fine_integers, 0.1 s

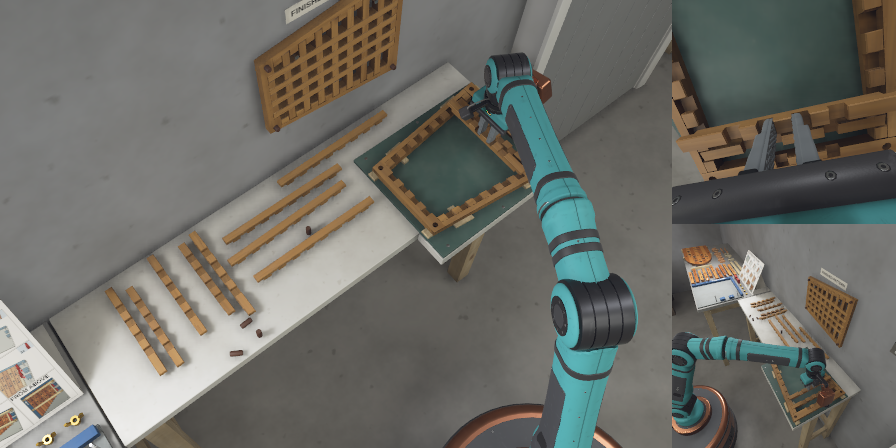R 694 -479 62, 2 0 -100, 99 -12 2, 20. Camera 268 433 1419, 33 -32 -89, -70 -71 -1
69444,-47881,6245,23392,20687,234,1998

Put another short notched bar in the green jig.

69418,-47899,6076,23390,20682,225,0
